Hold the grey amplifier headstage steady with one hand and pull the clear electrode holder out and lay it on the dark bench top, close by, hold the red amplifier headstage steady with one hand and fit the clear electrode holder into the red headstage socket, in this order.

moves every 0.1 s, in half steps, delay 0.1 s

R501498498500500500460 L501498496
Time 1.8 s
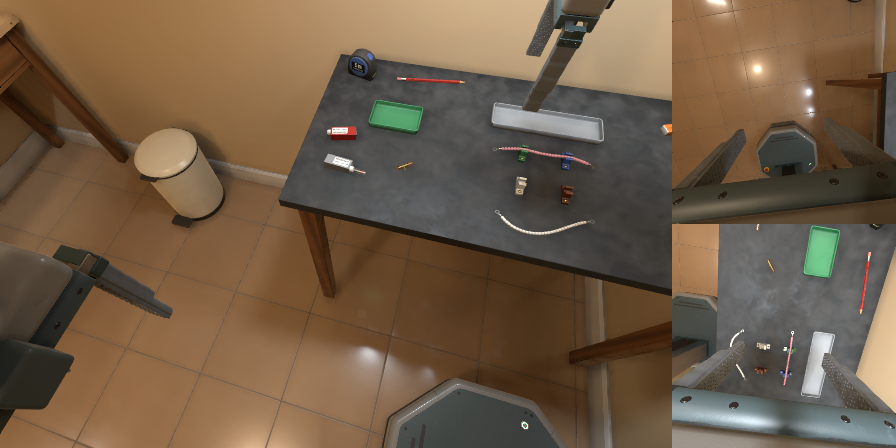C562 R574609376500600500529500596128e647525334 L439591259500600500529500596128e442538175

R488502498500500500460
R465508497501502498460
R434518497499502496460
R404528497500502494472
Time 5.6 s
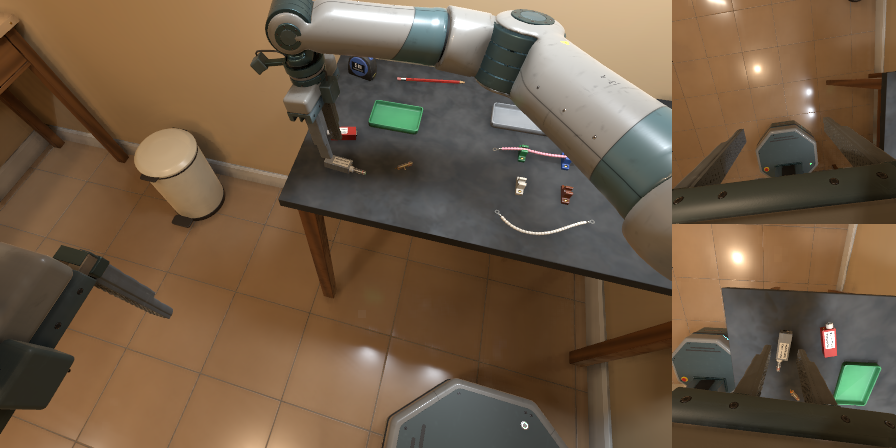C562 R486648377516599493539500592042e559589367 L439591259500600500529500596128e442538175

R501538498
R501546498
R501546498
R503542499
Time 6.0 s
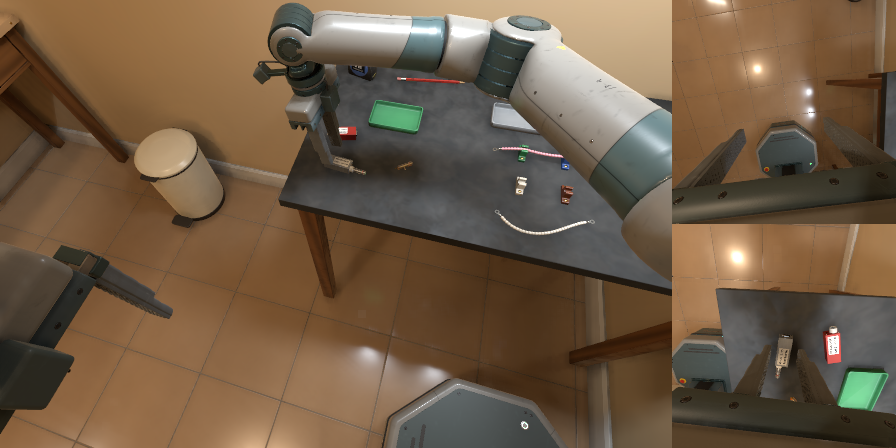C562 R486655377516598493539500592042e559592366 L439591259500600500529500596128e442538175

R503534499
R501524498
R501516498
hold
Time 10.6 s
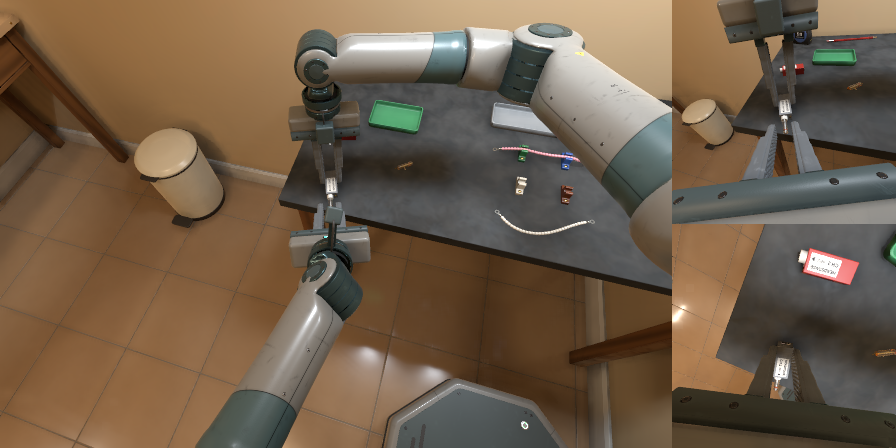C562 R485661365501598483600500505024e569594367 L485657346496556583600500505025e460595213

L501516523
L500508513
hold
hold
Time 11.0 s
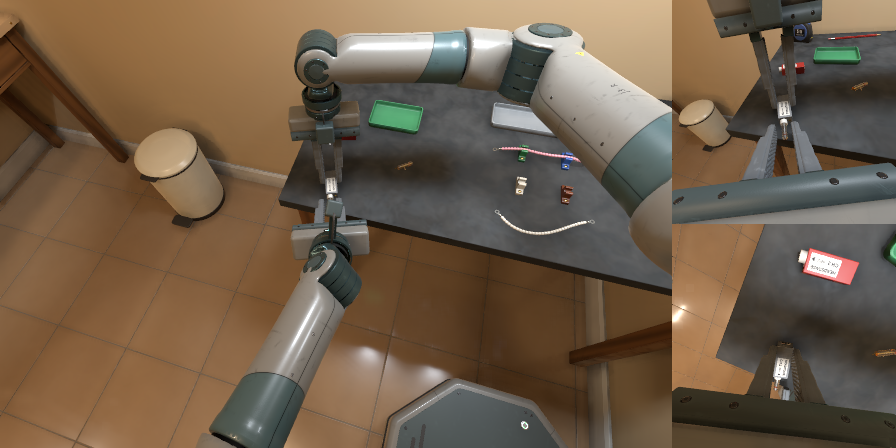C562 R485661365501598483600500505024e569594367 L484659349496556583600500505025e463596215

hold
L503496499502500501475
hold
hold
L501498498
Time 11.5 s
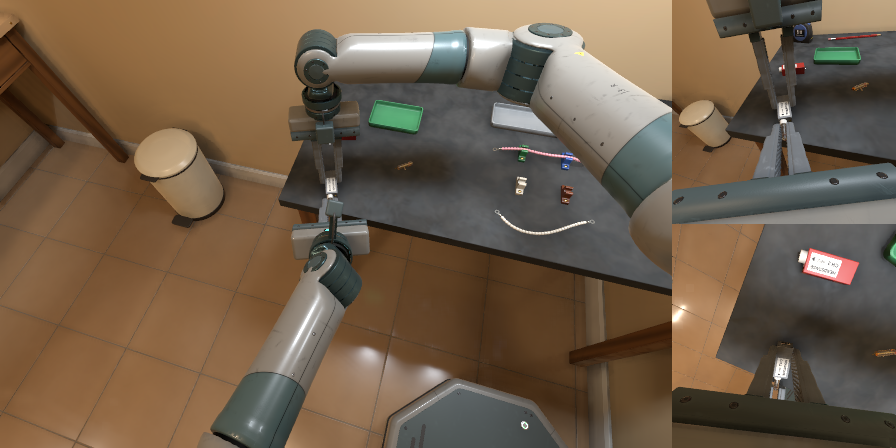C562 R485661365501598483600500505024e569594367 L485659349496556583600500505008e463597215

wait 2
L501498492
L501498485
L501498477
R503500499 L501498471
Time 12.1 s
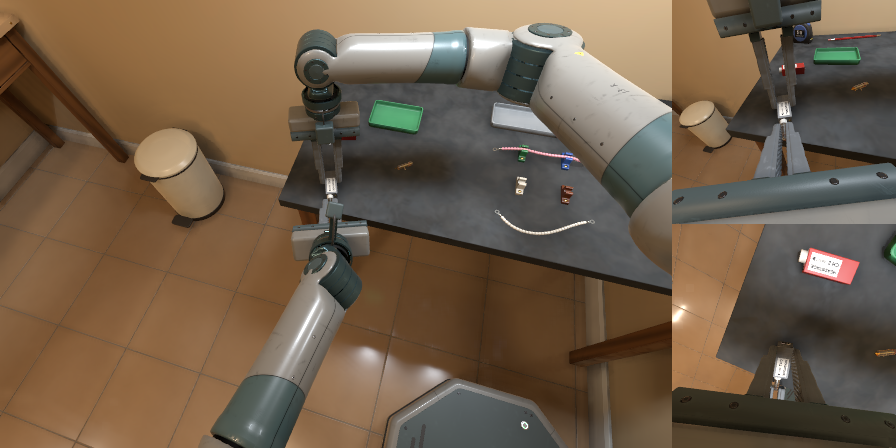C562 R485661365501598483600500505024e569594367 L485659348496555583600500505008e462597214

L503498467
L506498470
L525496489
L540494511
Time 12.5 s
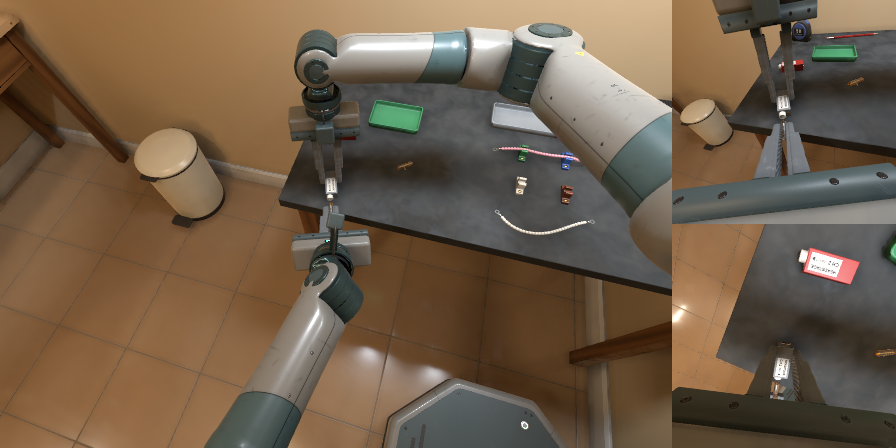C562 R485661365501598483600500505024e569594367 L485659344496556583600500505008e460598211

L559492532
L563492540
L556500534500498500500
L540508524
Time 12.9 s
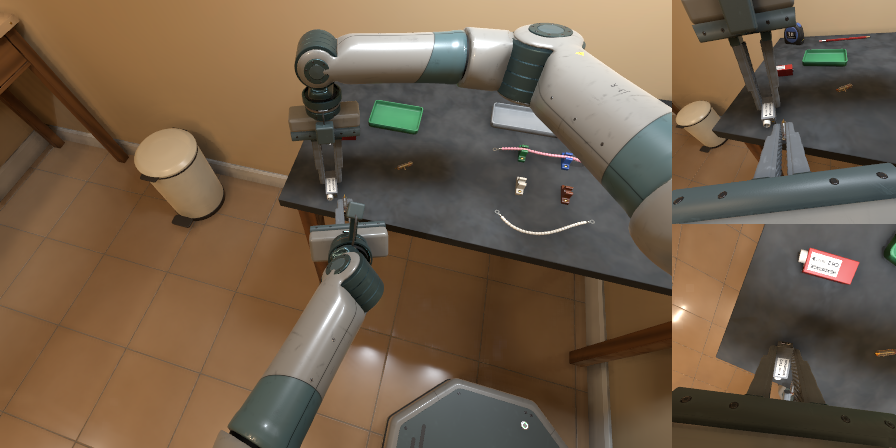C562 R485661365501598483600500505024e569594367 L495658350496556583600500505008e466599217

L523512512
L511512504
hold
L501504496500500500517
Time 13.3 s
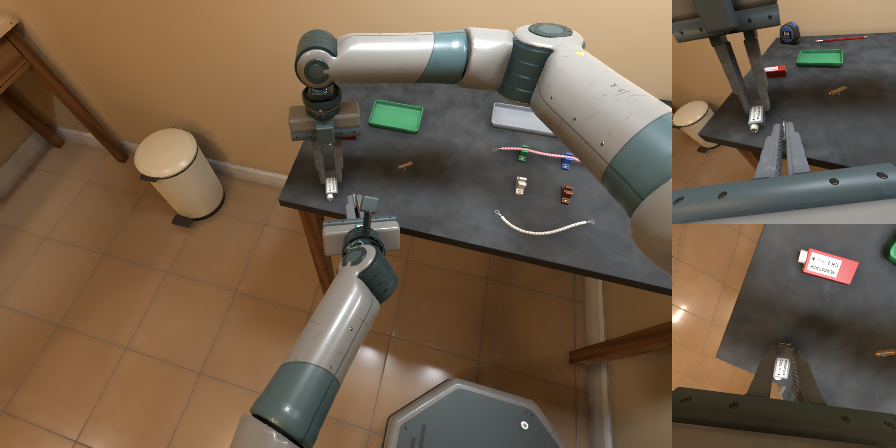C562 R485661365501598483600500505024e569594367 L497660351495556583600500505008e469602219

hold
hold
L503500499
hold
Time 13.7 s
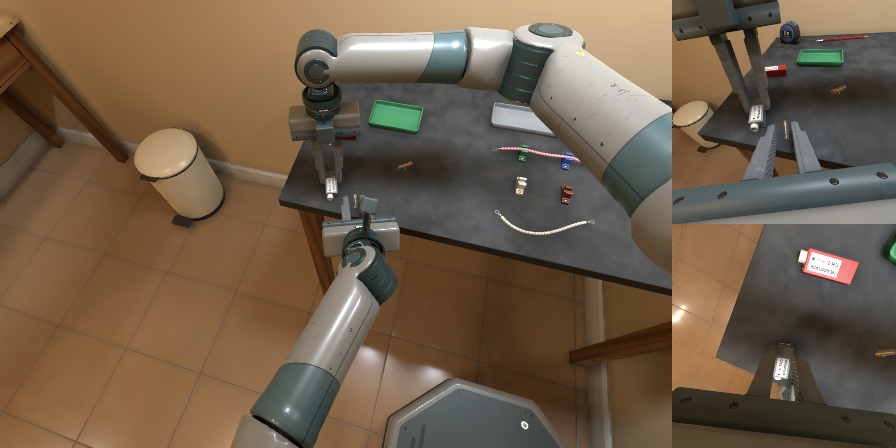C562 R485661365501598483600500505024e569594367 L497660351495556583600500506024e469602219

hold
hold
hold
hold
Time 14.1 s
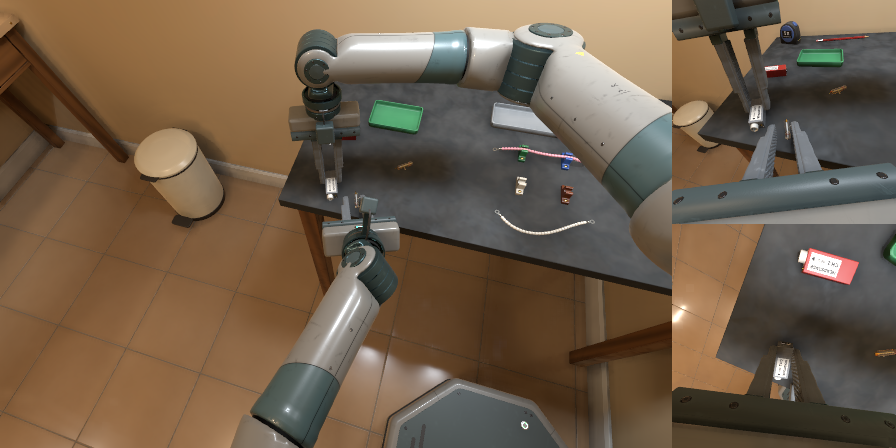C562 R485661365501598483600500505024e569594367 L497660351495556583600500506025e469602219

hold
hold
R501496498 L503498497
R501480498 L503492484
R501462498500496500500 L505482472
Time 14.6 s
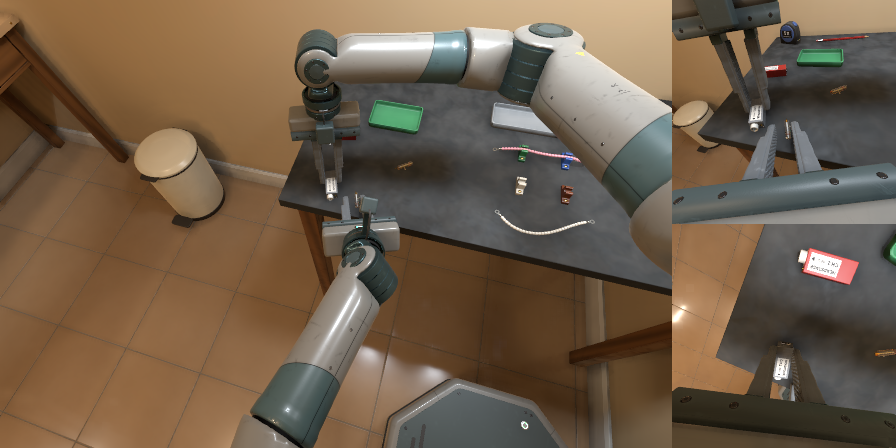C562 R485661365501598483600500505024e569594367 L497660351495556583600500506025e468602219

R503446503500482500500 L504472457
R503444509500462500500 L504464451
R504460518500442500500 L504468457
R504478527500426500500 L503476467
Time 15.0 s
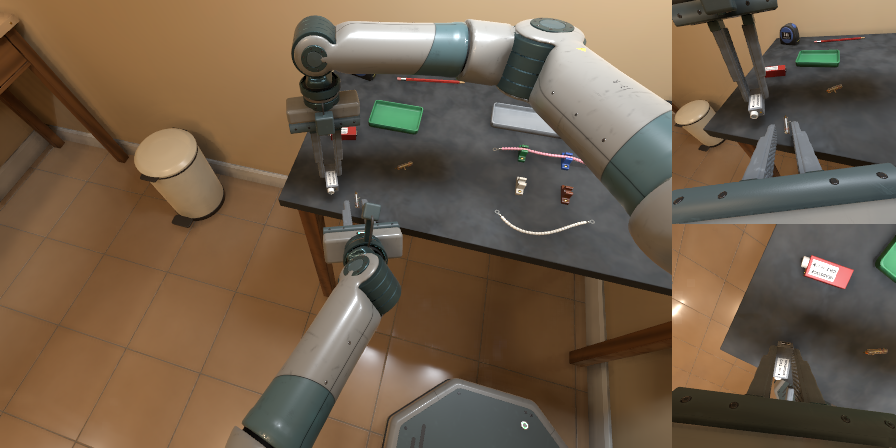C562 R485653366503598483599500517024e567592367 L498657345495556583600500506025e463600214

R504492531500418500500
R504496531500414500500 L501494490
R504496531502412501500
R505496529503412499500
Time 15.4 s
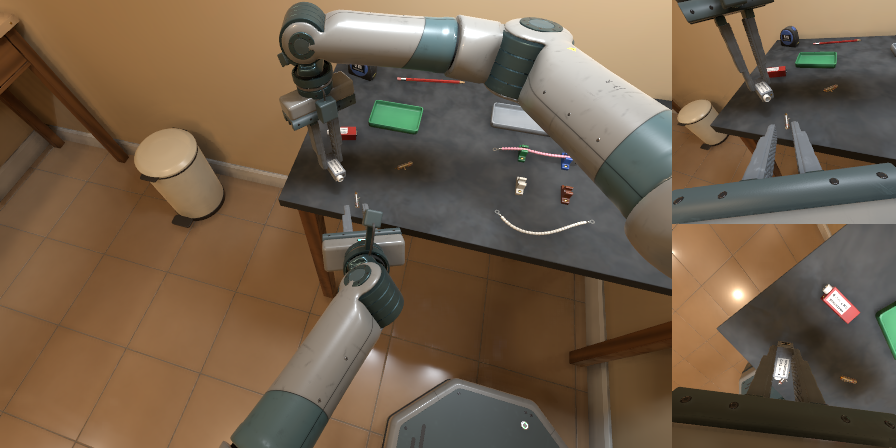C562 R485652372510598485581501559024e562592367 L498655342495556583600500506025e462599213

R504502527503418499500
R505508523500428500500
R504526518500450500500
R503540509500470500500e495508496
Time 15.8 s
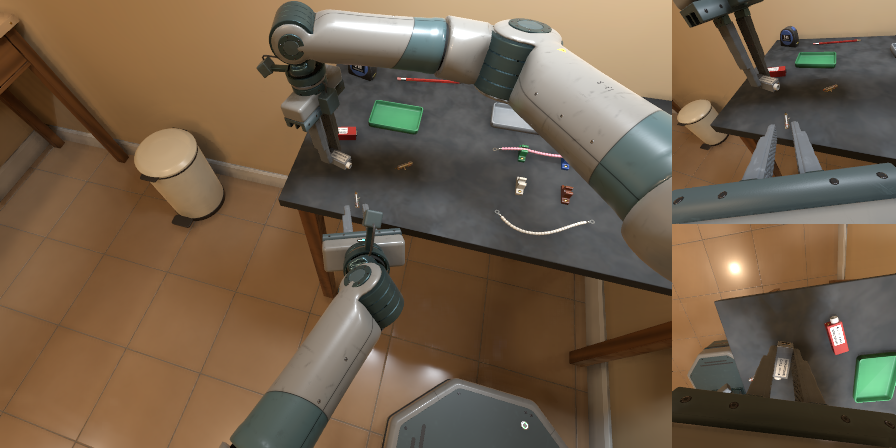C562 R486652376515598491551500586024e559592366 L498655342495556583600500505025e462599212

R501544503502486501500
R502536501
R501522498
R503510499500500500518
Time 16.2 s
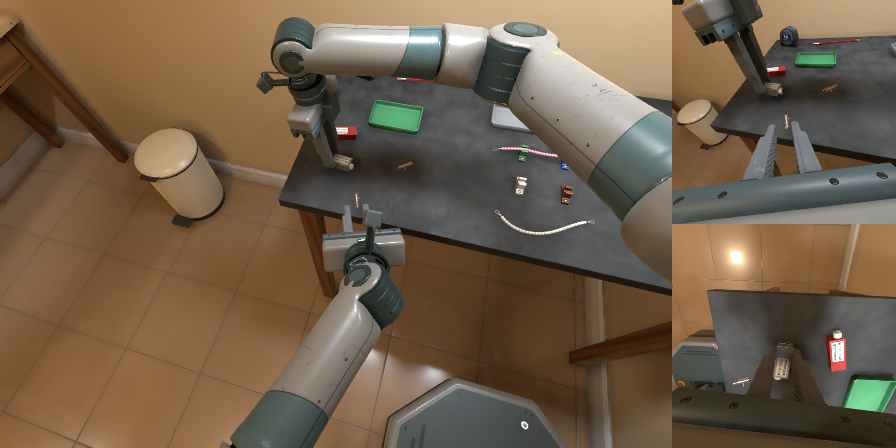C562 R486659377516598493539500592024e559593366 L498655342495556583600500505025e462599213

hold
hold
R501498496
hold
hold
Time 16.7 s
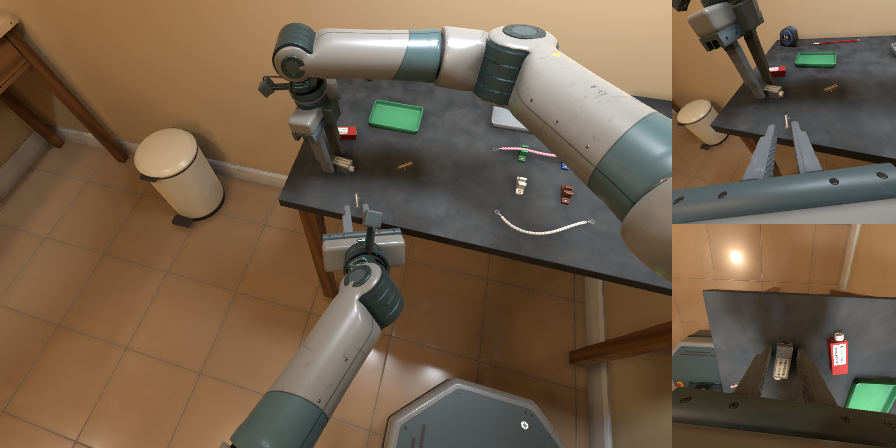C562 R486661377516598493539500592042e559594366 L498655342495556583600500505025e462599212

hold
R501474498
R501450498500502500500
R501426503500514500500
R506420506500532500500
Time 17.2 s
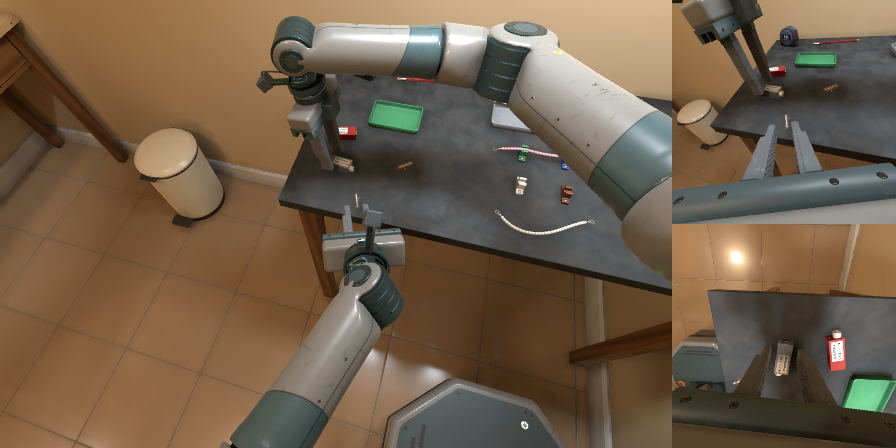C562 R486655377516598493541500591042e559592366 L498655342495556583600500505025e462599212

R508438513500554500500
R511466516500574500500
R512486521500586500500
R511494523500594500500
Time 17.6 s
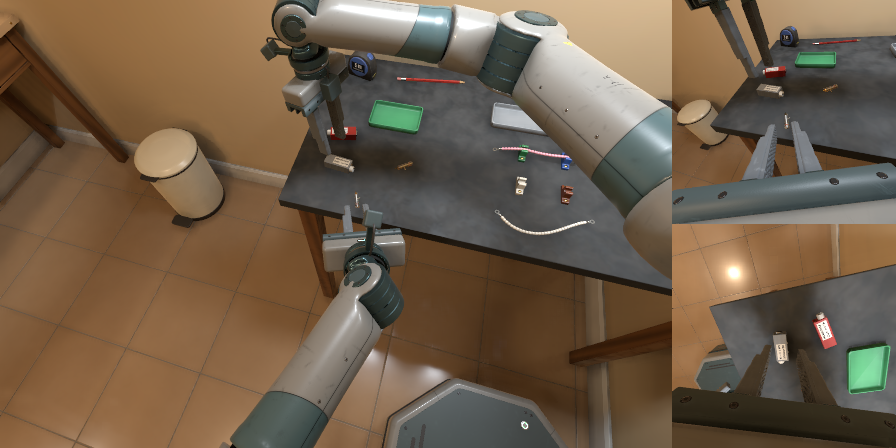C562 R487648380512598488570500571042e561589367 L498655342495556583600500505025e462599212

R511496523500596500500
R513496523500598500500
R513496523502598501500e536492506
R513496523500598500500e538486506
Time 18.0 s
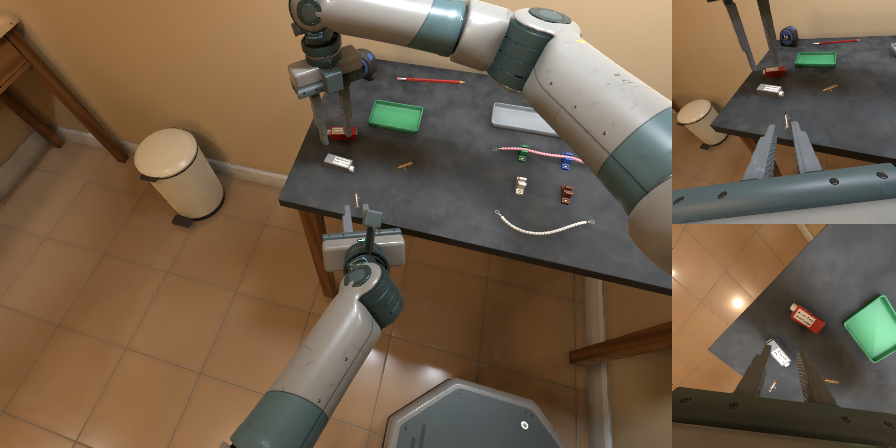C562 R489648384504598483597500524042e566589368 L498655342495556583600500505025e462599212

R513496523502598501500e540490505
R511496523500598500500e539488505
R511496523500596500500e541488503
R511496523499596502500e541488503
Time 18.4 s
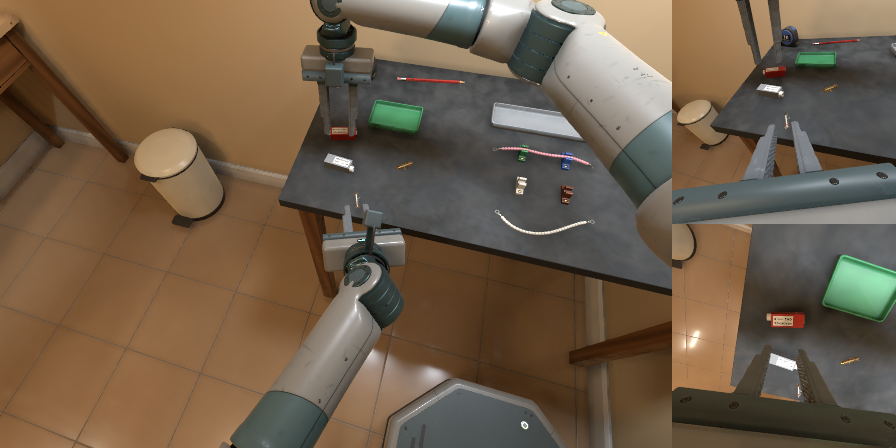C562 R491647389495599484595500470042e574586369 L498655342495556583600500505025e462599212

R513496523499598502500
R513496523502598501500
R511496523500598500500
R511496523500598500500
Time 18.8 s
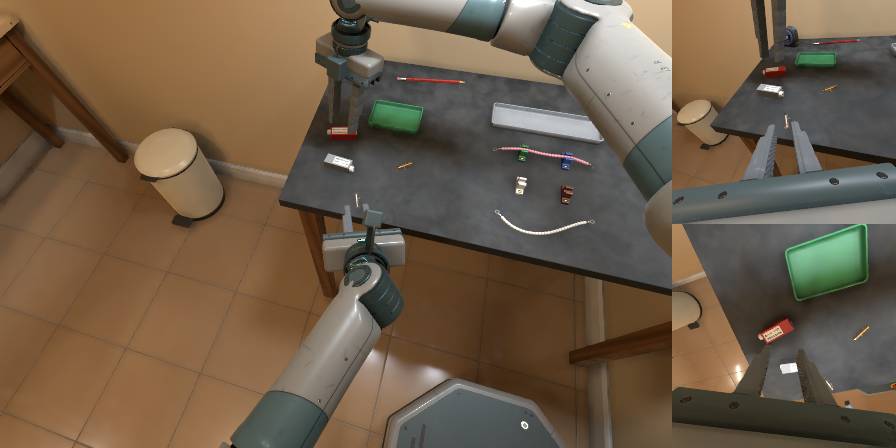C562 R493647393487599489565500424042e581584369 L498655342495556583600500505025e462599212

R511496523499594502500
R511496523502590501500
R511496518502578501500
R508498513500566500500
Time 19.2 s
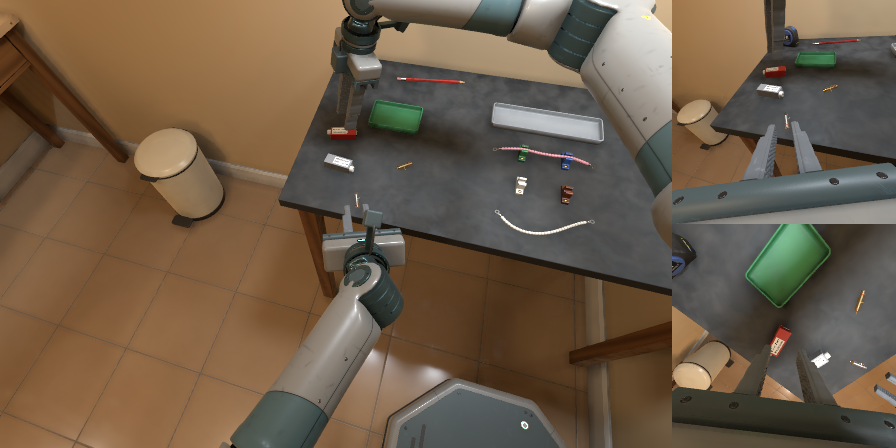C562 R494647397483599497520500402042e586582370 L498655342495556583600500505025e462599212

R507500511499550502500
R506504508499536502500
R503504503500522500500
hold
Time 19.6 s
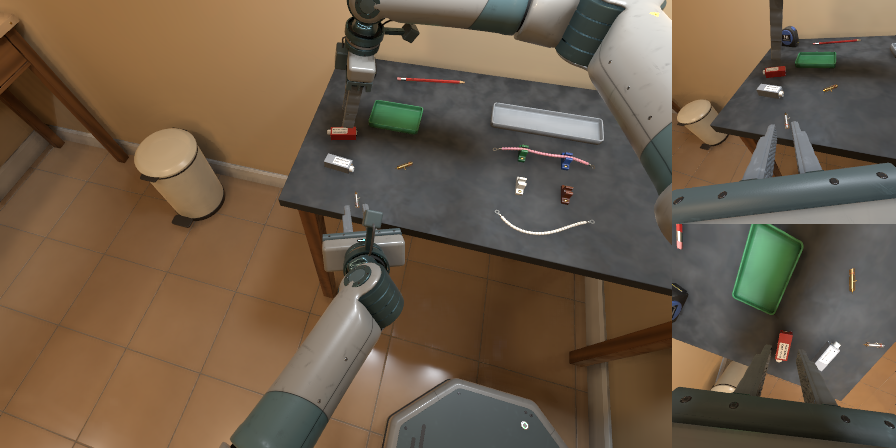C562 R495648399483598500496500400042e587581369 L498655342495556583600500505025e462599212

hold
hold
hold
R503512497
R504526495502498501500
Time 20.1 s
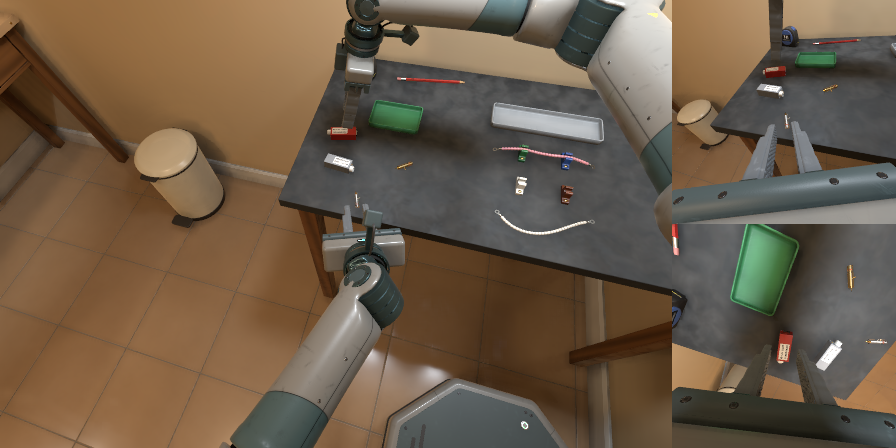C562 R495648399483599501494500400042e587581369 L498655342495556583600500505025e462599212

R506542496
R504544495
R503544497
R501538496
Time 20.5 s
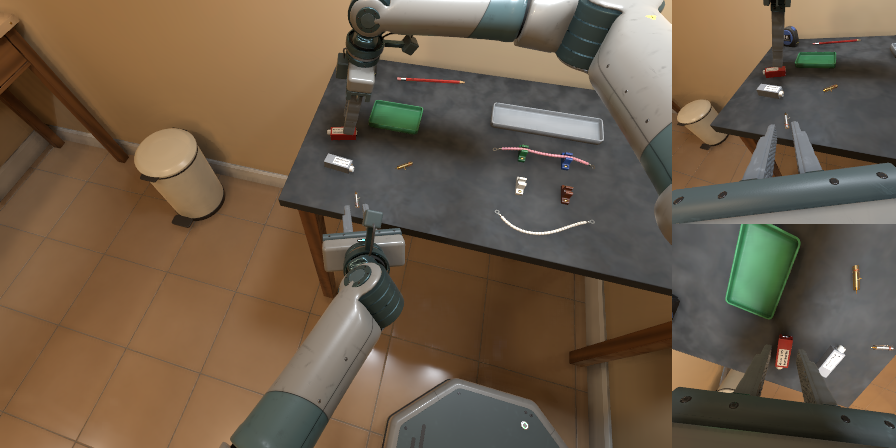C562 R495655398483599501495500400042e587583369 L498655342495556583600500505025e462599212

R501530496
R503522497
R503512499
hold
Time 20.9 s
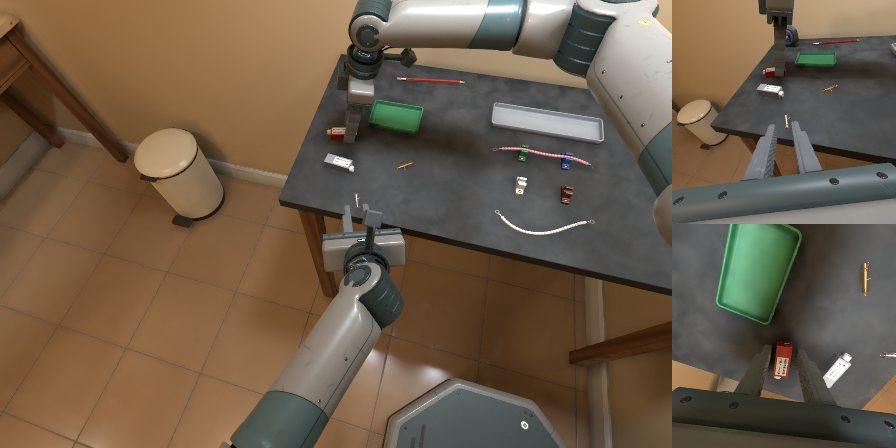C562 R495660398483599501495500400042e587584369 L498655342495556583600500505025e462599212

hold
hold
hold
R501496498500500500460
R501496498500500500460 L501496498
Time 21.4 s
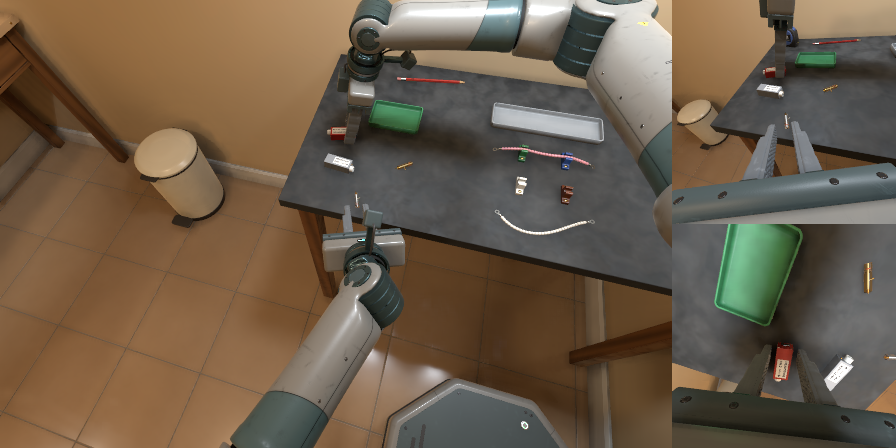C562 R495661398483599501495500400040e587584369 L498655342495556583600500505025e462599212

R499496497500500500475
hold
L503496497
hold
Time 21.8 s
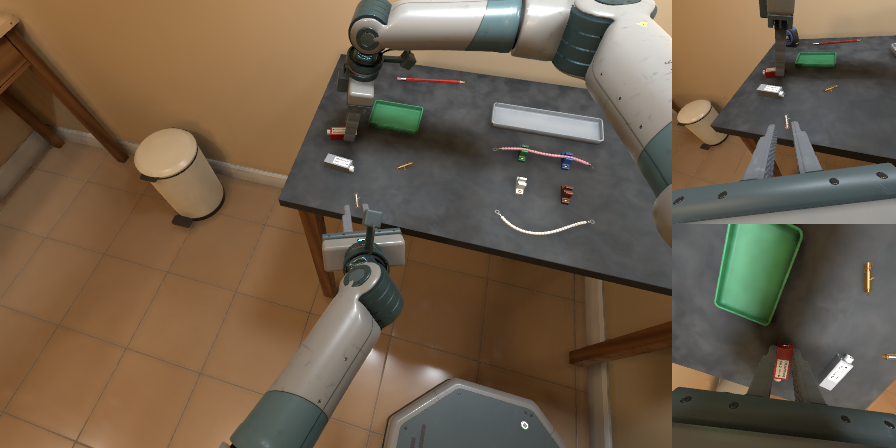C562 R495661398483599501495500400024e587585369 L498654342495556583600500505025e462599212

R503486497
R503466497
R499450489500488500500 L501498498
R494444475500470500500
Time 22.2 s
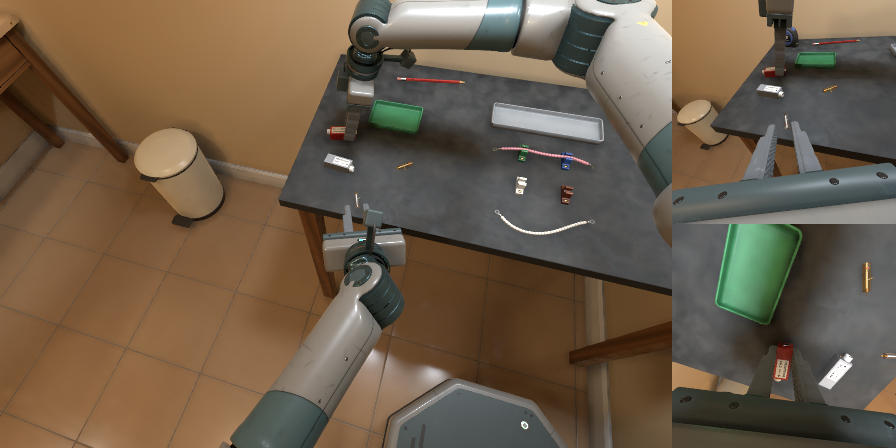C562 R495658398483599501495500400024e587583369 L498654342495556583600500505025e462599212

R487454458500448500500
R481472443500430500500
R480486434500418500500
R478494427498412499500e468514500
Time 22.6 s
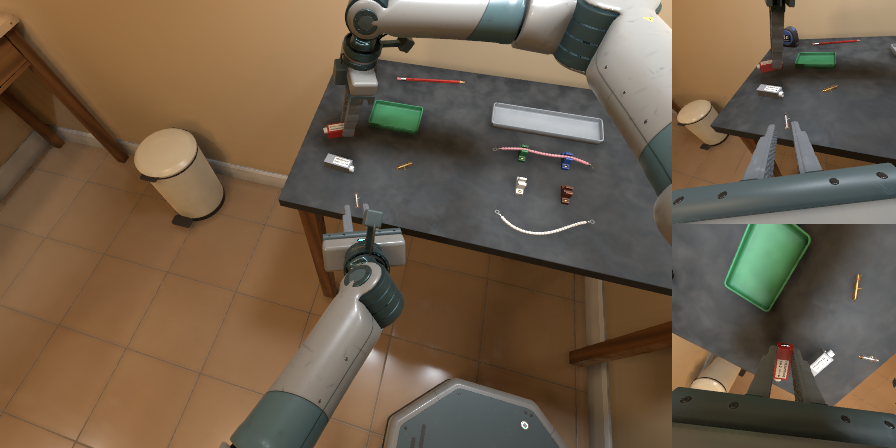C562 R493652392483599496524501403024e586583369 L498654342495556583600500505025e462599212

R479496425498410499500
R479496425498408499500
R479496425500408500500
R479498425500408500500
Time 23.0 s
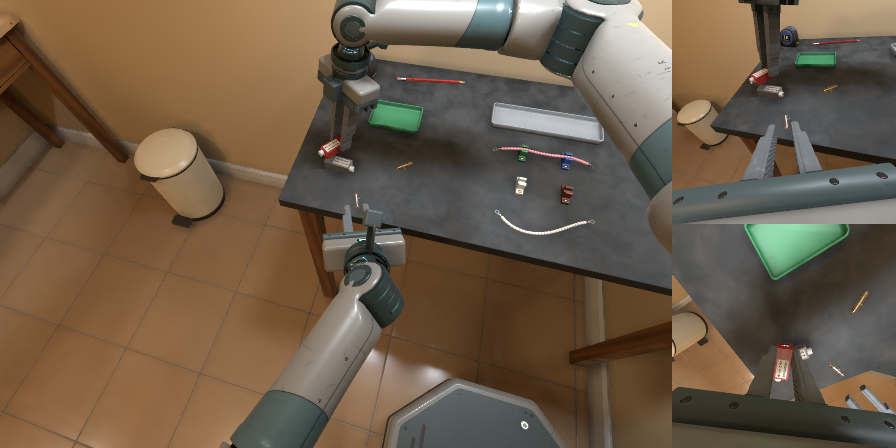C562 R489652380488599488568500427024e580586369 L498654342495556583600500505025e462599212

R479498425500410500500
R478498427498410499500
R481500432498414499500 L502500507
R481504437500422500500 L503504522
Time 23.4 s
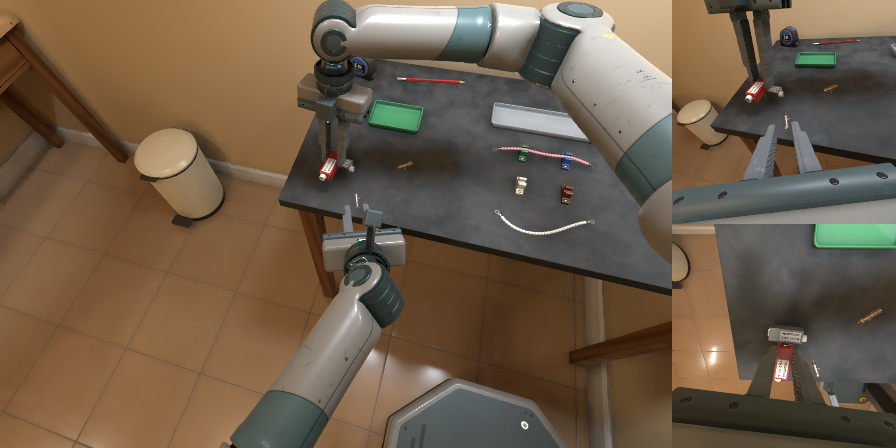C562 R486652369495599484595500470024e572590368 L498654342495556583600500505025e462599213

R486518449500438500500 L504510539
R491536465500460500500 L505514548
R496544480500478500500 L504516544500498500500
R501544492 L503518528
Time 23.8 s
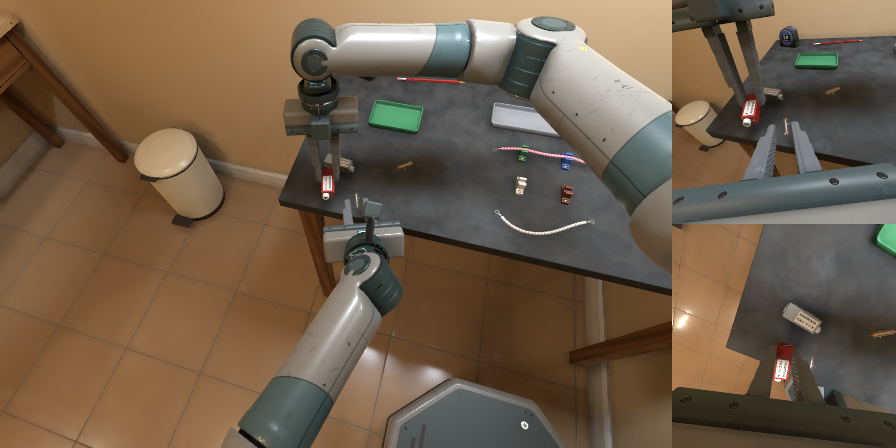C562 R483655361501599483600500501024e568593367 L498656347496556583600500505025e465599217

R501530496 L502514513
R501516496 L499508502
hold
hold
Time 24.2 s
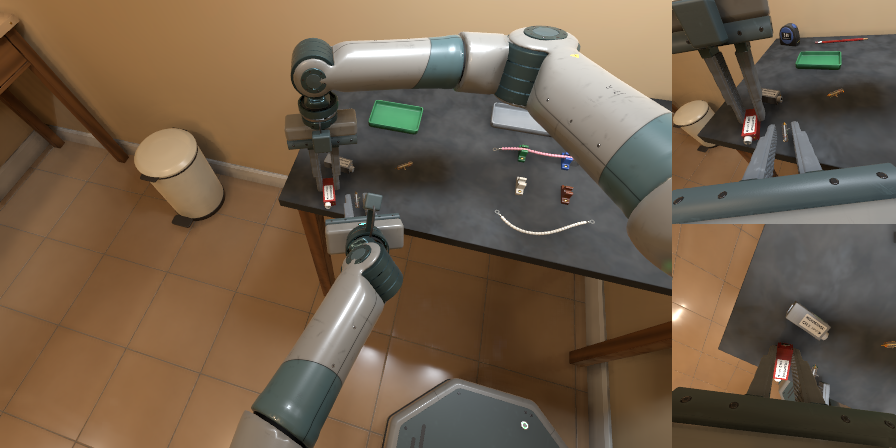C562 R483661361501599483600500505024e567595367 L498659351495556583600500506025e469601220

hold
L503504499500502500497
L502506501500502500496
L502508501
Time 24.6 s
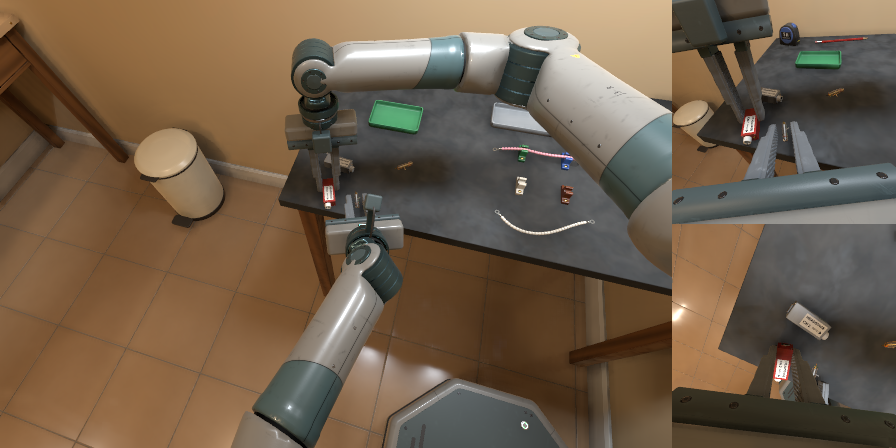C562 R483661360501599483600500505024e568595367 L499659351495556583600500506021e469601220

L503506499
L503504499
hold
hold
